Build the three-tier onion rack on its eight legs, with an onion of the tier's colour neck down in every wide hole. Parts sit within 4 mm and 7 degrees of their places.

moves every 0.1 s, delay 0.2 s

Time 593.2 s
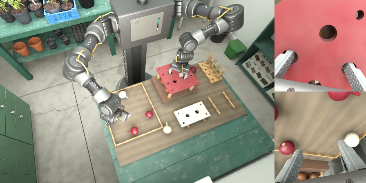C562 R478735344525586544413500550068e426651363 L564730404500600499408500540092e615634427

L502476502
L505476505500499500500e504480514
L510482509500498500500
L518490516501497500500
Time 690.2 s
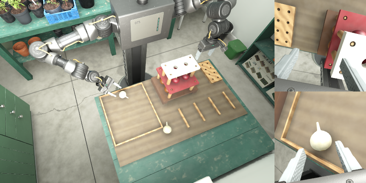C562 R464747384565576494449537423057e363675408 L600696418500600499407499463080e636613468

L514514505
L506506503
L502502501
hold
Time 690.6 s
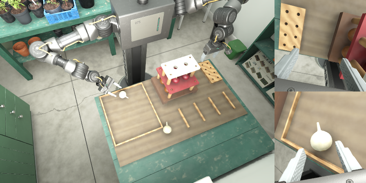C562 R465747384565576494449537423057e363675408 L610706422499600500407499463080e644621472

hold
hold
R505506499
R510513499
R514517498
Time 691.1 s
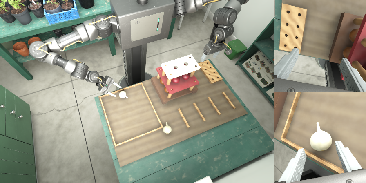C562 R465747384565576494449537423057e363675408 L611707422500600500407500463080e644622472

R515518498500501501500e513508480
R514516499e512507482
R511512499e510506486
R507508500
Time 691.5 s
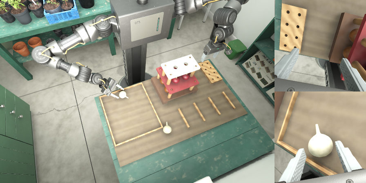C562 R469753384565576494448537423057e367678402 L611707422500600500407500463080e644622472

R504505500
R502502500
hold
hold
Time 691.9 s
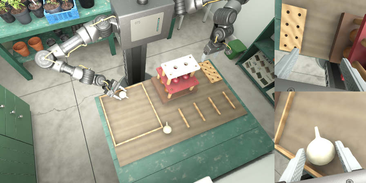C562 R472757383564576493448537423057e371680397 L611707422500600500407500463080e644622472

R500500500500500500487
hold
hold
hold
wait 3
